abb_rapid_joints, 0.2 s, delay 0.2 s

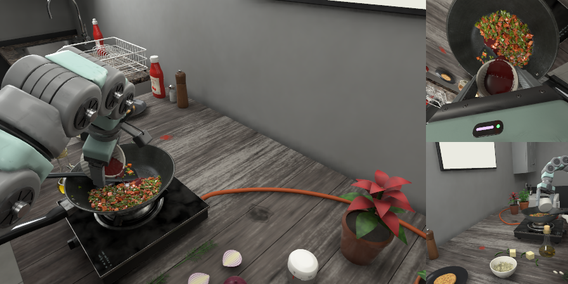R joints 23 22 -28 10 4 -34 -104, 706 330 206, 3 49 -87, -72 -60 -36, 89. Torso joints 360. Base. Camera 549 -238 608, 54 64 -55, 75 -66 -2
MoveAbsJ [22.9,21.9,-28.3,10.3,4.4,-33.7,-104.0], vmax, fine, tool0;
g_MoveTo 88.5;
Set_torso [359.6];
Set_base [0.0,0.0,0.0];

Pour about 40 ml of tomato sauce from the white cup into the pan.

MoveAbsJ [22.9,21.9,-28.3,10.3,4.5,-33.7,-103.9], vmax, fine, tool0;
g_MoveTo 75.0;
